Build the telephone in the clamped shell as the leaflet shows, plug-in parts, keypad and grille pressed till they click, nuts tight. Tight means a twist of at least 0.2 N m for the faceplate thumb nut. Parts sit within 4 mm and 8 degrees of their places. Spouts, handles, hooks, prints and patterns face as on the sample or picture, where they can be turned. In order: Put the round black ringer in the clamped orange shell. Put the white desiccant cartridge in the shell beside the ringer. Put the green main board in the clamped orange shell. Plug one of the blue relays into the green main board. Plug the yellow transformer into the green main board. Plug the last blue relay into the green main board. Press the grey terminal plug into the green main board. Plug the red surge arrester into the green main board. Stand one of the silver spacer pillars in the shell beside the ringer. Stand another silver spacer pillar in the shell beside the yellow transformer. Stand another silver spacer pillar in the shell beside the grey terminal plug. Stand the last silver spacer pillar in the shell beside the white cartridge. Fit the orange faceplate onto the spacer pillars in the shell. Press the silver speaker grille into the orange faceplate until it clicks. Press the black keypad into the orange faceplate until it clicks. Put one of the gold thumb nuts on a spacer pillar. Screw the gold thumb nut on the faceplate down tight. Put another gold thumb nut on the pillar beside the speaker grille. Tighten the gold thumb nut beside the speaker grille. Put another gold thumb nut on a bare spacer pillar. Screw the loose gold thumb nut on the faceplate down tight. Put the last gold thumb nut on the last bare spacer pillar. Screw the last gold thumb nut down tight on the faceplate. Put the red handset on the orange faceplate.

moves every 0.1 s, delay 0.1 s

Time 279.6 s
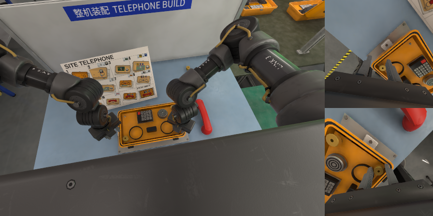C563 R517672303500600500596500471034e556575340 L441663294500600500572500570041e390564311

R499500500500433500500
R500500500500433500500
R500499500500433500500e495492502
R500499500500433500500
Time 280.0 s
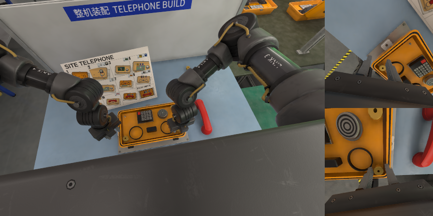C563 R517673303500600500583500556034e554572341 L441663294500600500572500570041e390564311

R500500500500433500500e502502500
R500500500500433500500
R501500500500433500500
R501500500500433500500
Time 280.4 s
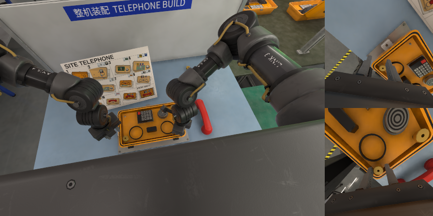C563 R517672303500600500509500600034e554572341 L441663294500600500572500570041e390563311

R500500499500434500500
R499499499500434500500e500500500
R499499500500434500500e503504499
R500500500500433500500
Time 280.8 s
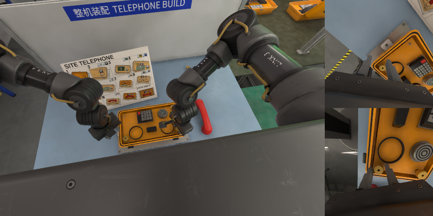C563 R517672302500600500437500578034e553571341 L441663294500600500572500570041e390563311

R501500500500434500500
R501500500500435500500
R500500500500446500500
R499500500500459499500
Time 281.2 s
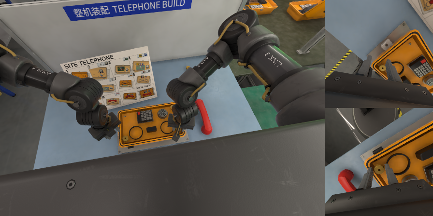C563 R517672302500600500400500491034e554571341 L441663294500600500572500570041e390563311

R500500500500477499500
R500500500500490500500
hold
hold
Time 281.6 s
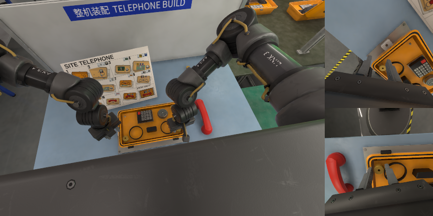C563 R517672303500600500407500463034e553570341 L441663294500600500572500570041e390563311

hold
R500499500500515500487
R500499500500531500500e500499500
R500500500500548500500
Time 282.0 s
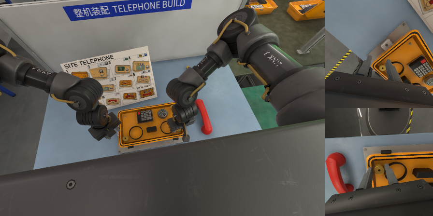C563 R517672303500600500403500474032e553571341 L441663294500600500572500570041e390563311

R501500500500559499500
R501500500500565500500
R501500500500566500500
R500500500500567500500
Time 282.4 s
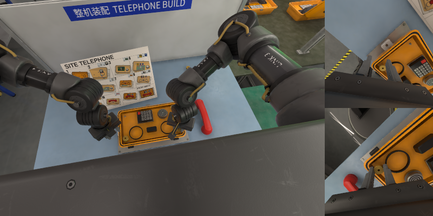C563 R517672302500600500413500549026e555573341 L441663294500600500572500570041e390564311

R500500500500566500500e503504499
R500500500500566500500
R500500500500567500500
R500500501500567500500
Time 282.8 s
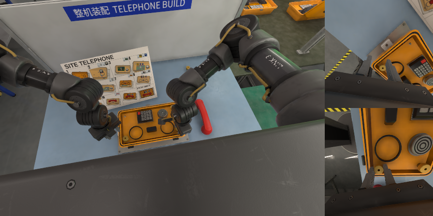C563 R517672302500600500471500596026e556575340 L441663295500600500572500570041e390564311

R500500501500567500500
R500500501500567500500e503505498
R500500501500566500500
R500500501500567500500
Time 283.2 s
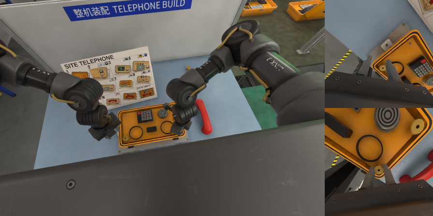C563 R517672302500600500565500576026e558578340 L441663295500600500572500570041e390564311

R500500501500567500500
R500500502500567500500e504504499
R500500502500567500500
R501501502500567500500
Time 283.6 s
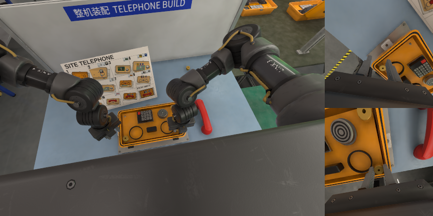C563 R517672302500600500600500498026e560580339 L441663295500600500572500570041e390564311

R501501502500567500500e496494501
R501500502500566499500
R501500502500566499500
R501500501500567499500e501503499
